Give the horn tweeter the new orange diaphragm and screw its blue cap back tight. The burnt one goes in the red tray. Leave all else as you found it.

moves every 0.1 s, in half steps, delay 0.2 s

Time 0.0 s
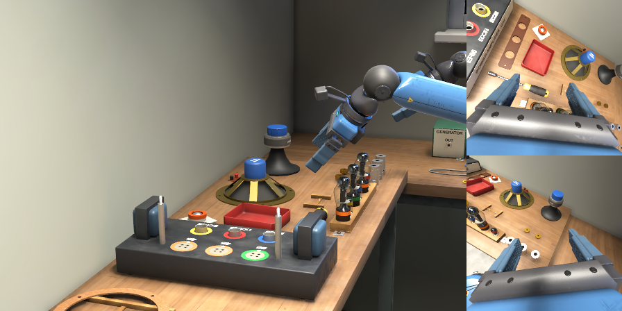C515 R606613782414551502481465592094e716585727 L544616669444575535523474594094e656584649

hold
R498498498510496499500 L500498504494508505500
R493496495526488498500 L499494510483522512500
R487494491544478496500 L498488516470540519500
R481492488564468494500 L496484522458558526500
R477488486578460493500 L497482528451568533500
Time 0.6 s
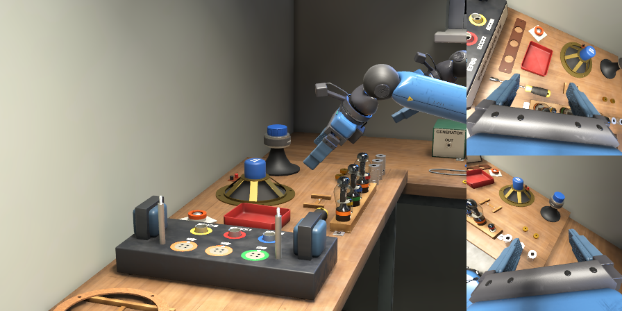C515 R605613782414551503475453585094e716585727 L544615671444575534535484592094e656584649

R474488484583458490500 L495480533447574535500
R474488484585456490500 L495478533445578537500
R474488482587454488500 L495478533443578538500
R474488484587454486500 L495478533443576538500
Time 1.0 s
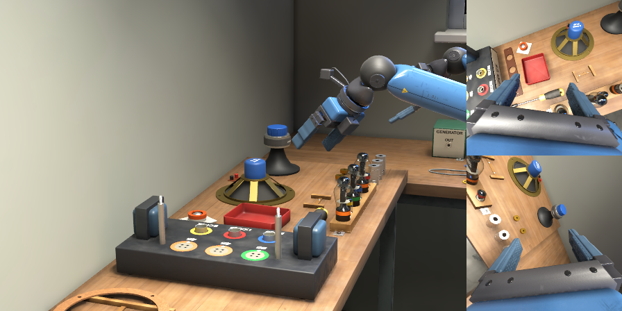C515 R600610778416553509452419533094e716585729 L543611677444575535575529559094e654584648

R474488484587454484500 L497478532443578538500
R474486484587454482500 L497480532443578538500
R474486482584454480500 L495480533444578540500
R474488482584452478500 L495480533444576540500
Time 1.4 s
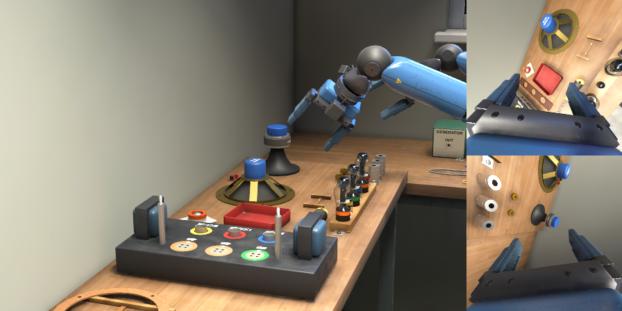C515 R594608775418554516445428459094e714585731 L542606685443574536576564489094e651585647

R474488484584452478500 L495478533444576540500
R476488484582452476500 L495478533442576540500
R476488484582452474500 L495478533442576540500
R474488484582452472500 L497480532441576538500
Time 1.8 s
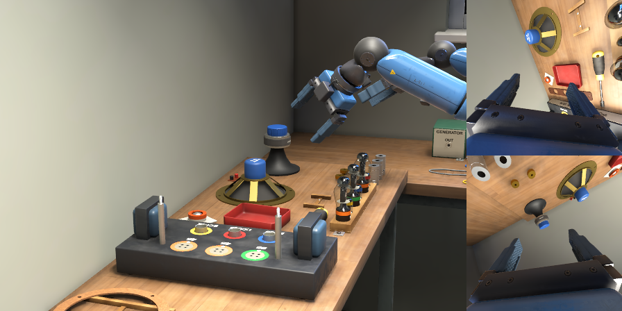C515 R589605771420555522462481409094e711585733 L541601692442573537530561427094e647585648

R474488484582454472500 L497480532441576538500
R474488484582452470500 L495480533442576540500
R474488482581452468500 L495478533444576540500
R474486482581452468500 L495478533444576540500
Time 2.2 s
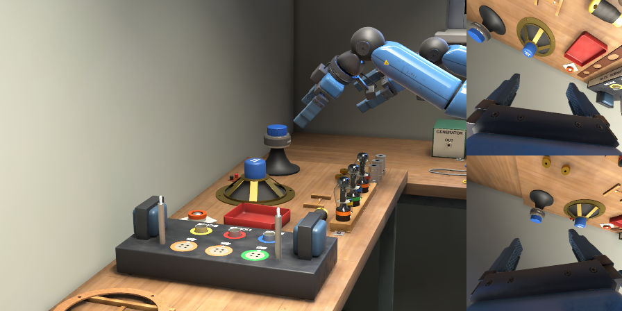C515 R583602768422556529500545411094e706585734 L540597699442573537467520408094e642585649

R476488484579452466500 L495480533442574542500
R474488484579452464500 L497480532442574542500
R474488484579454462500 L497478532442574540500
R474486482577454461500 L495478533442574540500
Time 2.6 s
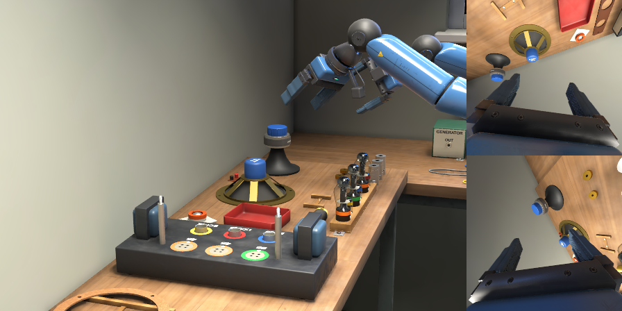C515 R577600764425556535542582461094e700585734 L539592707442572538424467444094e637585651

R474488482576452459500 L495480533440576542500
R474486484576452459500 L497480530444572540500
R476486484576454457500 L497480528447566537500
R478486484572456457500 L496484524457554530500
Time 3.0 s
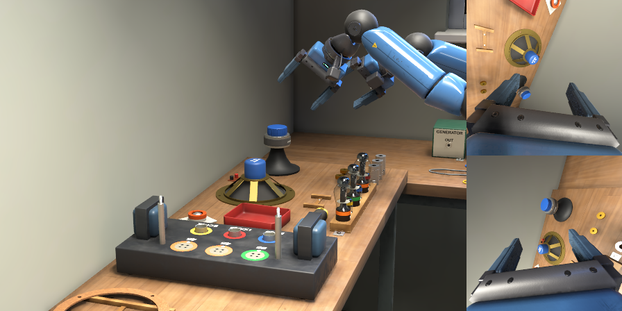C515 R571597760427555541568567529094e692584734 L538588714442571539427433514094e632585655

R479488486566458459500 L498490516468538523500
R481490488555466467500 L499494510481522514500
R487494491540476474500 L500496504494510505500
R493494495521486486500 L502498500500502500500
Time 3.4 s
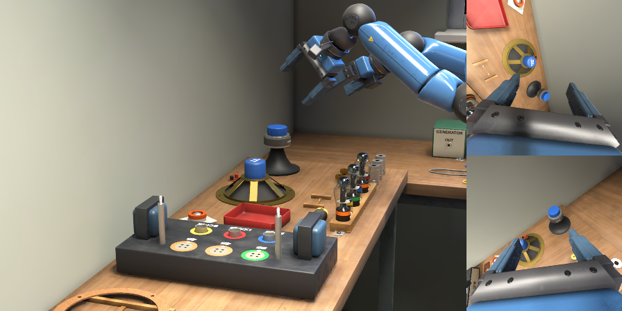C515 R566594757430553547564517575094e686582732 L537585719441571539454431556094e629584658

R498498498508496495500
hold
hold
hold
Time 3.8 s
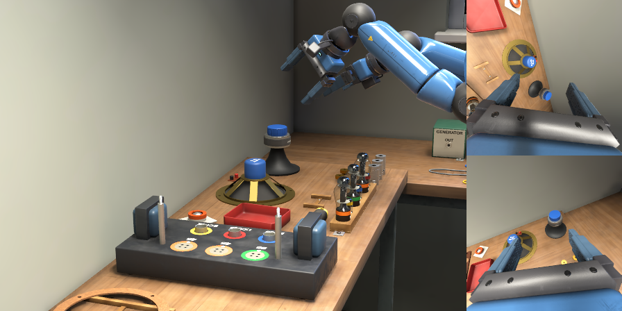C515 R565594756431553549558500582094e683581732 L537585719441571539456431558094e629584658

B502502498
B508508491
B516516483
B523522476
B529527471
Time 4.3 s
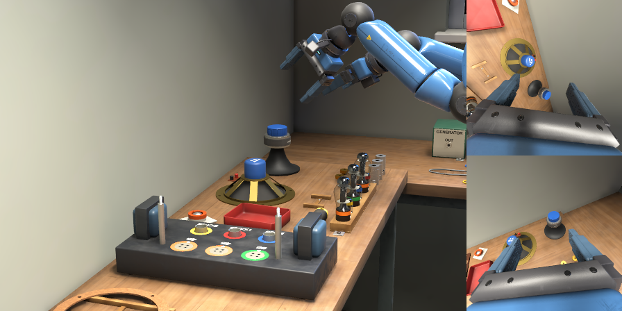C515 R564593758431552551559500580094e682581731 L536584721442570540458431559094e627584658

B532529468
B532530467
B529527468
B525523472
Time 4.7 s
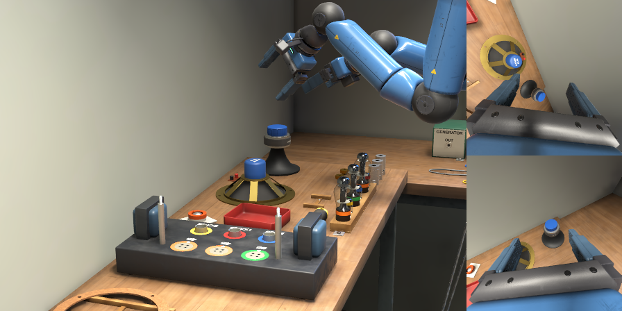C515 R553594768437553557567500575094e670581731 L521585734446571545463431562094e609584663

L508494499 B519518479
B512512487
B505505494
hold
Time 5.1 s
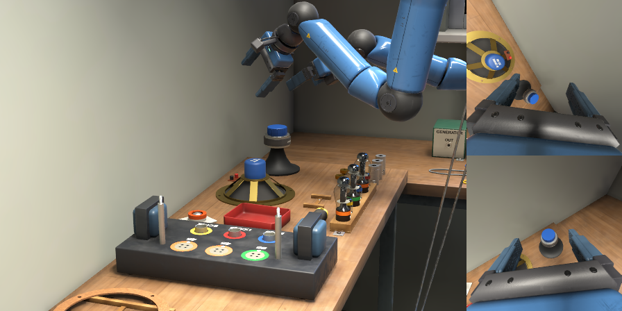C515 R546594778441553561572500569094e659581732 L511585747450571549467432565094e592584669

hold
hold
hold
hold
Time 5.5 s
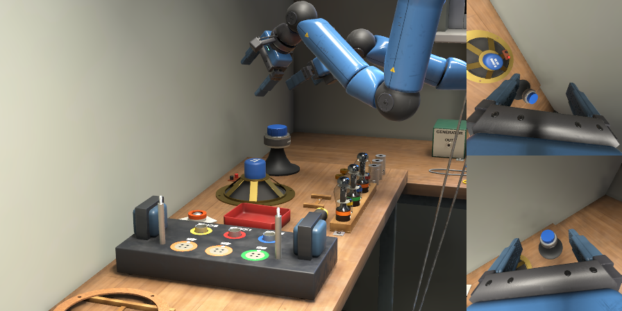C515 R546593778441553562573500569094e657581732 L512584747450571550468431565094e590584670

hold
R498504500 L498504500 B500500500
R502514500e500514500 L502514500e500514500
R504528500e500532500 L504528500e500532500
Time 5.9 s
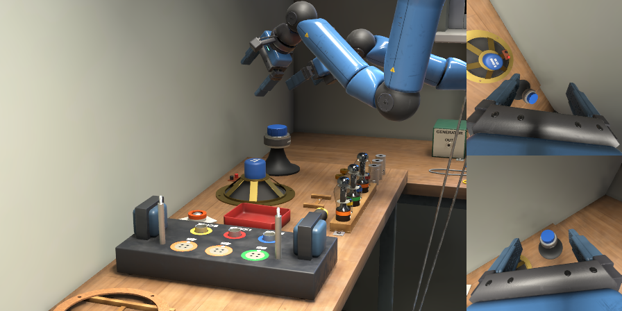C515 R546594778442553562572500569094e657581732 L511585748450571550468431565094e590584670

R504540500e500542500 L504540500e500542500
R500550500e502542500 L500550500e504542496
R498550500e502540500 L498550500e504540496
R498542500e500540500 L498542498e500540500
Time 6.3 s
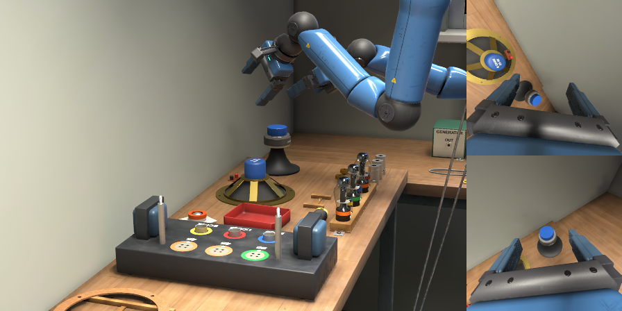C515 R547601778442553562573500569094e658587732 L512592747450571550468431565094e590590670

R500540500e500540500 L500538498e500540500
R502536500e500540500 L502536500e498540502
R502536500e500540500 L502536500e498540502
R500538500e498540500 L500538500e498540502
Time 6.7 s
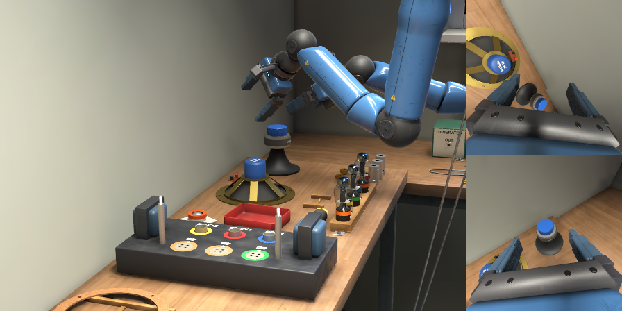C515 R546611778442553562573500569094e658596732 L512602747450571550468431565094e591599669

R498534500e498540500 L500534500e498540502
R500524500e498536500 L500524500e494536505
hold
L500500500
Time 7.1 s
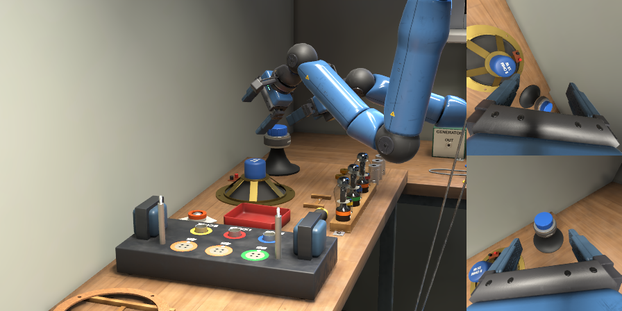C515 R546619778442553562572500569094e658605732 L512610747450571550468431565094e591608669

hold
hold
hold
R494508505502500504500 L503502506496504500500
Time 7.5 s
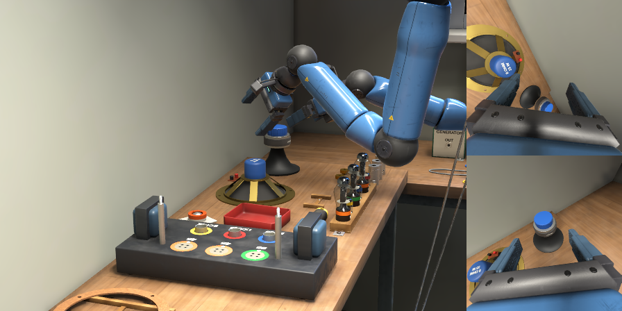C515 R546619778441553562572500569094e658607732 L512610747450571550468431565094e590610670

R489516511507500507500 L506504516490508501500
R484526520511500509500 L508506523484514502500
R480532524515500513500 L511508529478518502500
R478534524515500515500 L513510535474522502500
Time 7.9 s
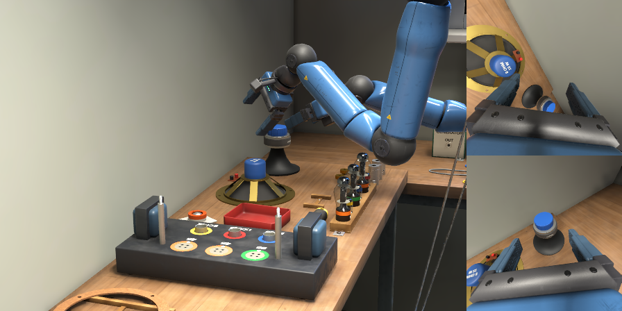C515 R545622780440548563573500569094e658607732 L512611750452573548471435570094e589610671

R478534522515500515500 L516510537474524500500
R483526516513500511500 L516510537476524500500
R489516509507498507500 L516510537476526500500
R494506505 L516510537476526498500
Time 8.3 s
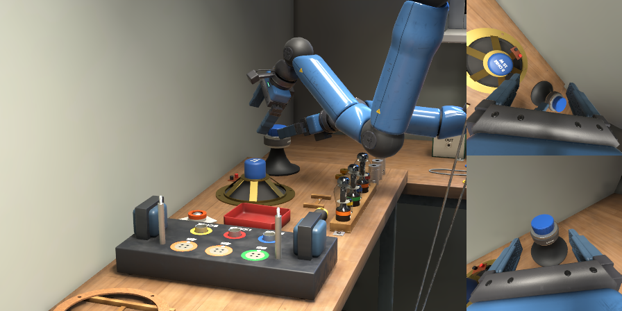C515 R540630785436534568573500569094e657607733 L515613757458581541485450585094e584607679

R500500502502500502500 L516510537476526498500
L516508537478528498500
L516508539478528496500
L516508539480528496500
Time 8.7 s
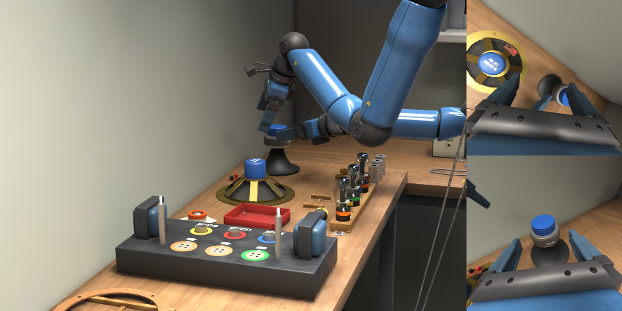C515 R539631786434531569572500569094e656607733 L519616766467588533504467594094e580603689

L516508537480528496500
L515508535480528496500
L516508537482530496500
R500500500 L516508537483530494500
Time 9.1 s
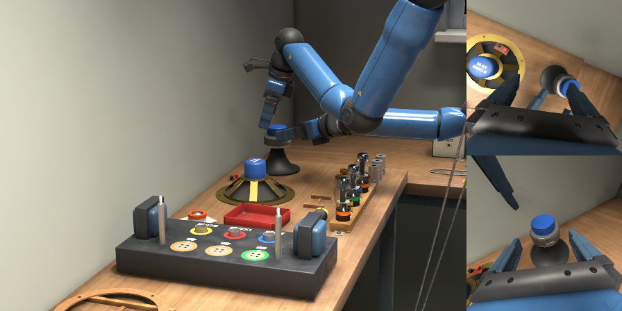C515 R539631786434531569572500569094e656607733 L522618774476594524524482595094e576598698

L516508537483530492500
L516508537483530492500
L516508537483530492500
L516508537485530491500
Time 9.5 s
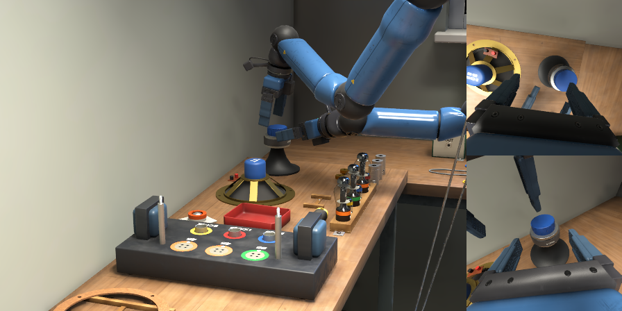C515 R539631786434531569572500569094e656607733 L525620783486598515545493589094e572591708

L516508537487530491500
L513506533487528491500
L513504529489524491500
L510502523493520493500
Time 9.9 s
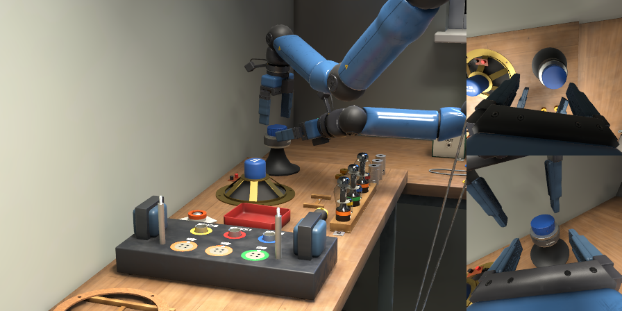C515 R539631786434531569572500569094e656607733 L529622791495600505564499577094e569582718

L506502516495514494500
L503500508
hold
hold
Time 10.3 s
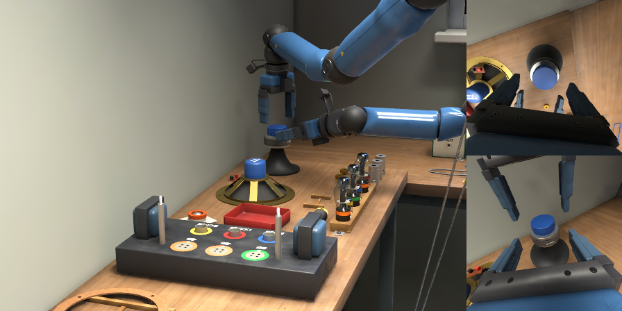C515 R539631786434531569572500569094e656607733 L530623795500600500574500568094e567573725

R495504507502500504500 L500512498500500500489
R487510515507500507500 L500524498500500500481
R478518524511500511500 L500530500
R471524531513500513500 L500530500500500500480
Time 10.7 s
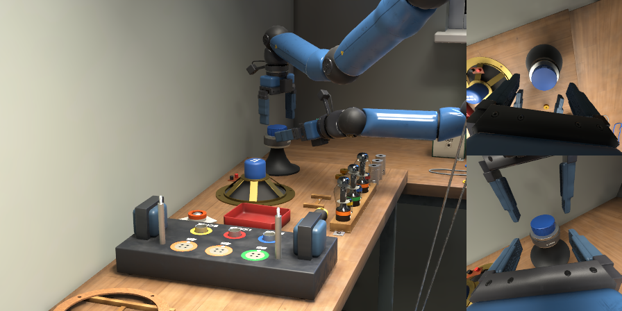C515 R538632787434528569572500569094e655607733 L530625795500600500574500568094e567573725

R469522533515500513500 L500528500
R469518533513500513500 L500522500
R472514527509500509500 L500512500
R482508518507500507500
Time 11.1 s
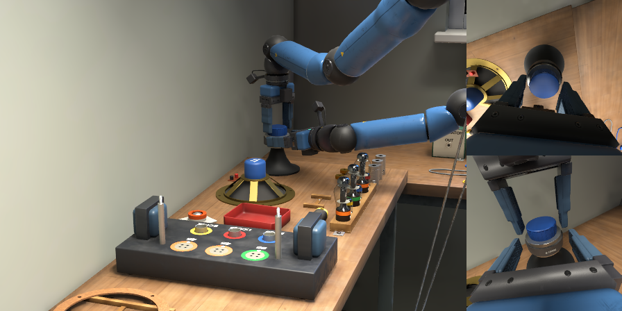C515 R532637794432515572573500569094e647603736 L530631795500600500574500568070e567574724

R491502509
R498500502
hold
R502500500500500500460 L502498498500500502460
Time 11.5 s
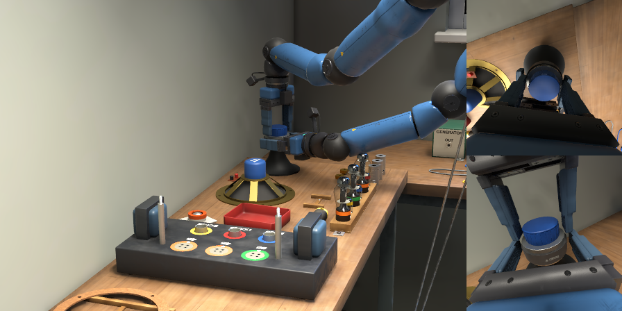C515 R528638798431509572572500569094e638599739 L530632795500600500574500568070e567573725

R500500500500500500460 L500500500500500500460
R500500500500500500460 L500500500500500500460
hold
R502498500500500500460 L502500500500500500460
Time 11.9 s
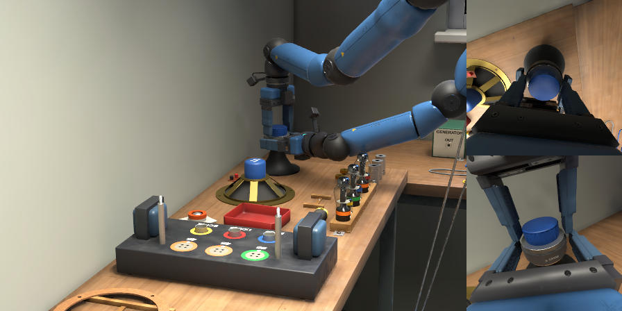C515 R528638798431509572572500569094e638598739 L530632795500600500574500568062e567574724

R502498498500500500490 L502500500500500500490
R500498498500500500490 L502500500500500500490
R500498498500500500490 L502500500500500500490
hold
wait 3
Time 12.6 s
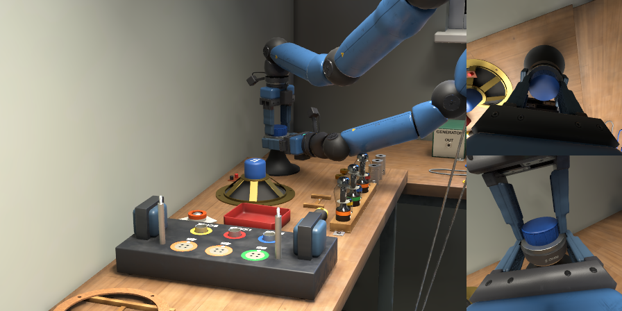C515 R528638798431509572572500569078e638599739 L530632795500600500574500568054e567574724

L502500500500482500500
L502500500500458500500
L502500500500426500500
L500500500500402500500
L500500500500392500500
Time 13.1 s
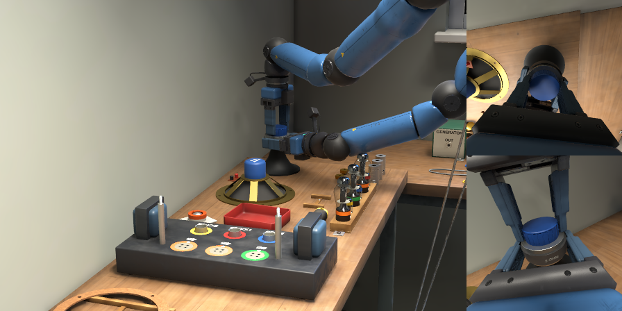C515 R528638798431509572572500569078e639599739 L530632795500600500557500582054e567574724

L500500500500390500500
L500500500500390500500
L502500500500392500500
L502500500500392500500
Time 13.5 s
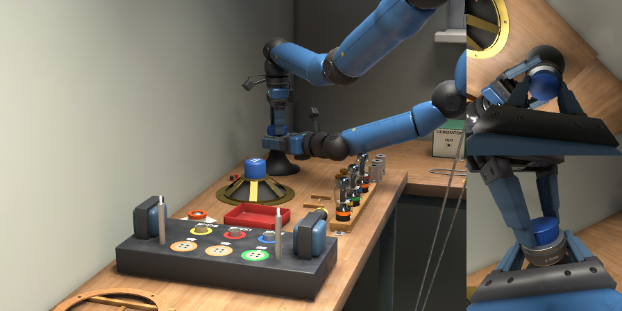C515 R528638798431509572572500569078e638599739 L530632795500600500479500598054e567574724

L502500500500392500500
L502500498500392500500
L502500498500392500500
L502500498500392500500
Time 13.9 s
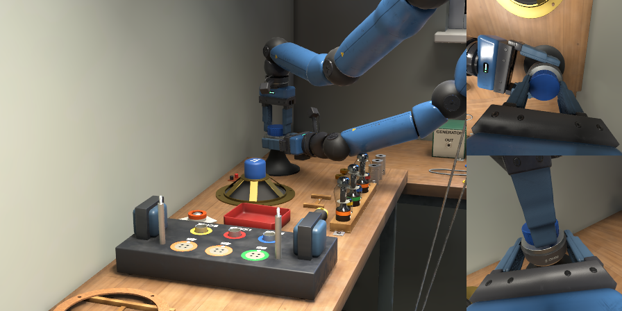C515 R528638798431509572572500569078e639599739 L530632795500600500414500551054e567574724

L502500498500390500500
L502500498500390500500
L502500500500392500500
L502500500500392500500
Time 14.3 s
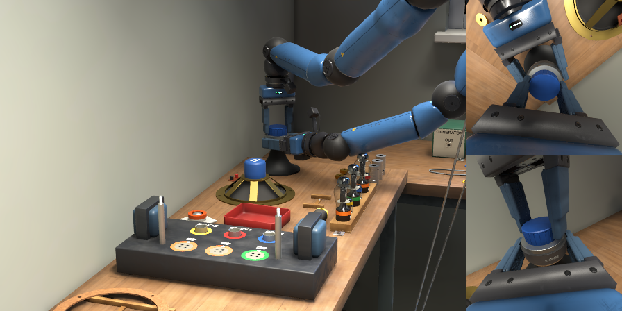C515 R528638798431509572572500569078e639599739 L530632795500600500405500470054e567574724

L502500500500392500500
L502500500500392500500
L504500500500392500500
L504500500500392500500
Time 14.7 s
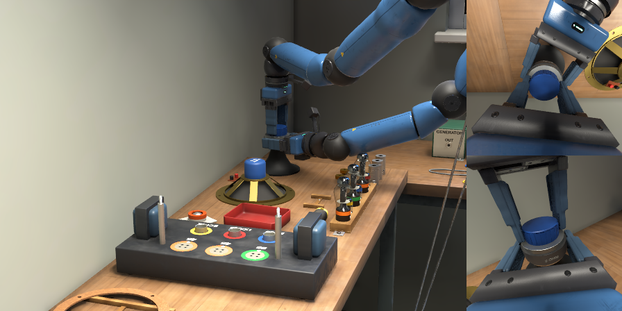C515 R528638798431509572572500569078e639599739 L530632795500600500458500409054e567574724

L504500500500392500500
L504500500500390500500
L502500500500390500500
L502500502500392500500
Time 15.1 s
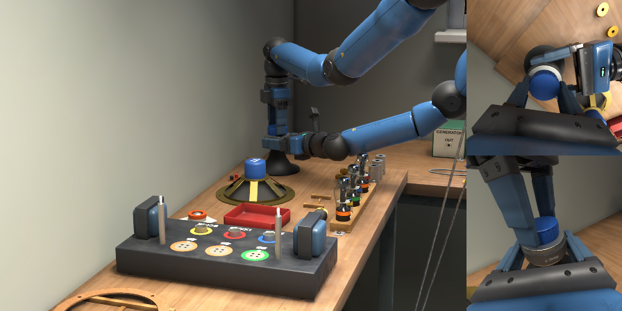C515 R528638798431509572573500569078e639599739 L530632795500600500539500408054e567574724

L502500502500392500500
L502500502500392500500
L502500502500396500500
L502500502500418500500
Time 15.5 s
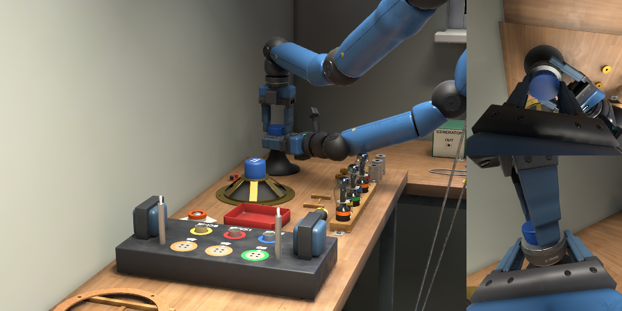C515 R528638798431509572573500569078e638598739 L530632795500600500594500467054e567574724

L502500502500446500510
L502500502500472500509
hold
hold
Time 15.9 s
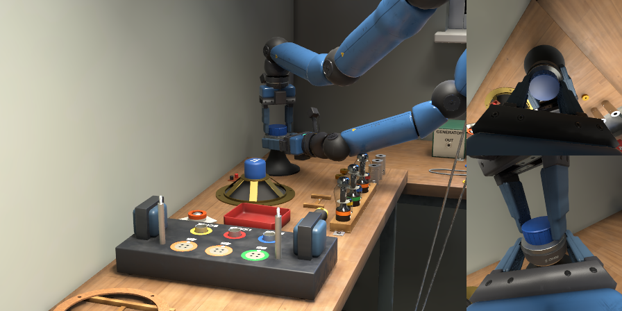C515 R528638798431509572573500569078e638598739 L530632795500600500598500520056e567574724

hold
hold
hold
hold
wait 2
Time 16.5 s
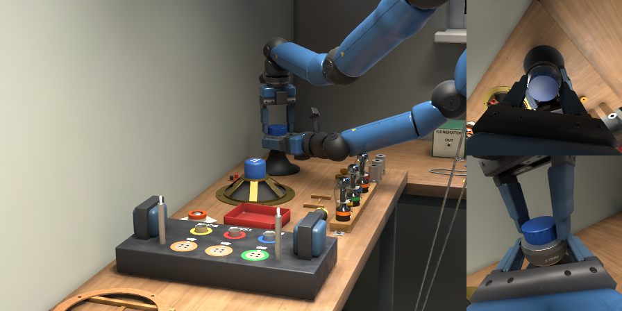C515 R528638798431509572573500569078e638598739 L530632795500600500598500521063e567574725

L502498498
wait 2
L500498500
hold
L500498498500504500500
L500498498500530500500
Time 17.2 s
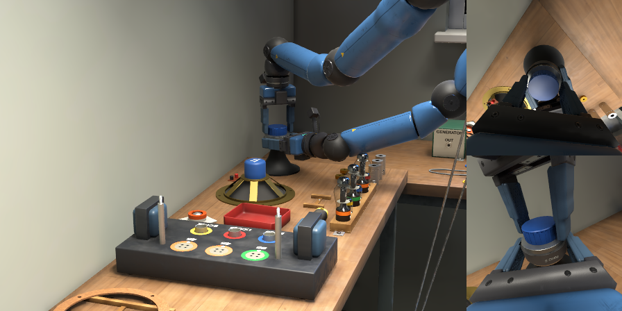C515 R528638798431508572573500569078e638598739 L530632795500600500598500521063e567574724

L502498500502560500500
L502498500502586500500
L502500498500600500500
L500500498500606500500
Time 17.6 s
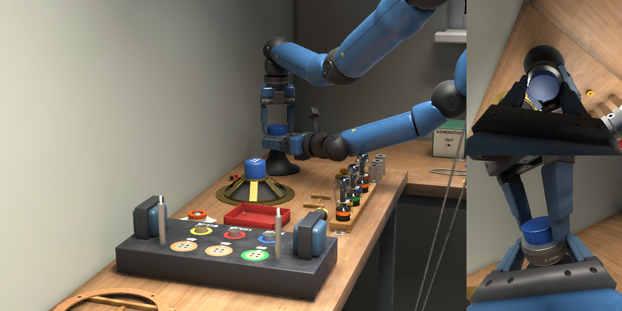C515 R528638798431508572573500569078e638598739 L530631795500600500600500498063e567574724

L500498500500608500500
L502498500500608500500
L502498500500608500500
L502500498500610500500
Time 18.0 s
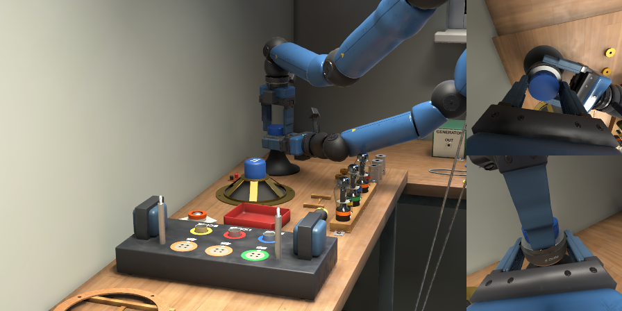C515 R528638798431508572573500569078e638598739 L530631795500600500569500427063e567574724

L500498498500610500500
L500498500500608500500
L502498500500608500500
L502500500500608500500
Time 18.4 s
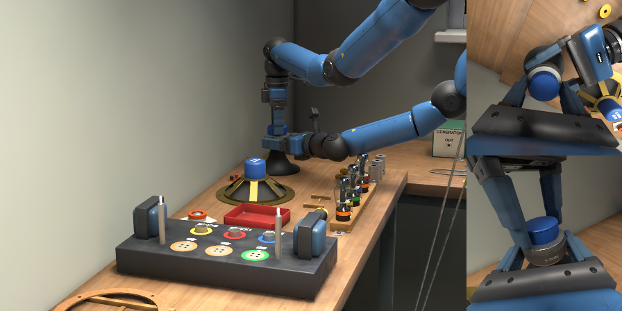C515 R528638798431508572573500569078e638598739 L530632795500600500492500400063e567574724

L502500498500608500500
L500498498500608500500
L500498498500608500500
L500498500500608500500
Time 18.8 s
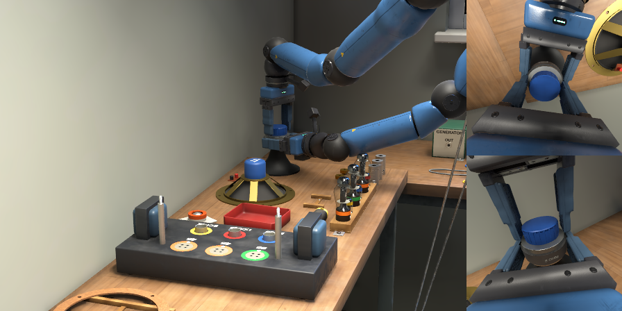C515 R528638798431508572573500569078e638598739 L530632795500600500421500439063e567574724

L502498500500610500500
L502498500500610500500
L502498498500608500500
L502498498500608500500
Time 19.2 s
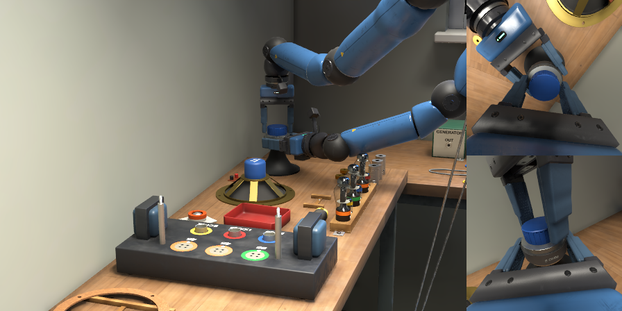C515 R528638798431508572573500569078e638598739 L530632795500600500402500517063e567574724

L500500500500608500500
L500500500500608500500
L500498498502606500500
L502498498502592500500
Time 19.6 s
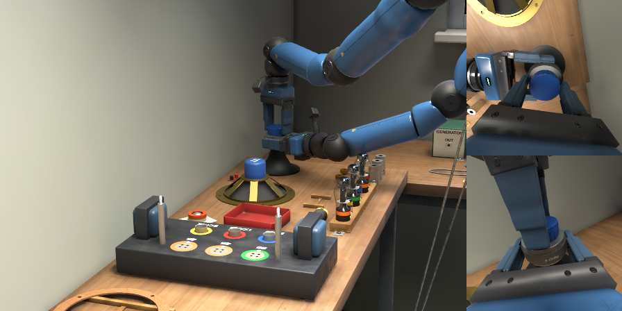C515 R528638798431508572573500569078e638598739 L530632795500600499446501584063e567574725

L502498500500574500500
L502498500500542500500
L500498500500514500500
hold
